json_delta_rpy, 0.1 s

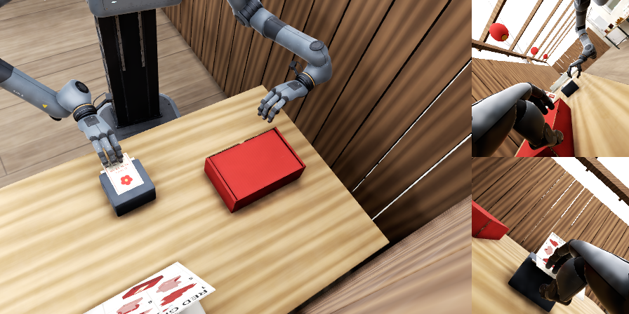R 481 -202 74, 70 11 -71, 70 12 71, 31, tips 17 23 123, 26 70 124, 6 70 124, -15 69 121. L 504 282 112, 25 -55 -80, -16 79 -60, 43, tips 17 -17 124, 26 -76 124, 6 -77 124, -15 -76 121. Base. Camera 1091 -253 1055, -42 33 -84, 41 90 14

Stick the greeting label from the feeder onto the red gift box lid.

{"right": {"position": {"x": 1.9, "y": 0.2, "z": -0.5}, "grip": 0.25, "index": {"index_x": -0.1, "index_y": -1.0, "index_z": 0.0}, "middle": {"middle_x": 0.0, "middle_y": -1.0, "middle_z": 0.0}, "ring": {"ring_x": 0.1, "ring_y": -1.4, "ring_z": 0.0}}}
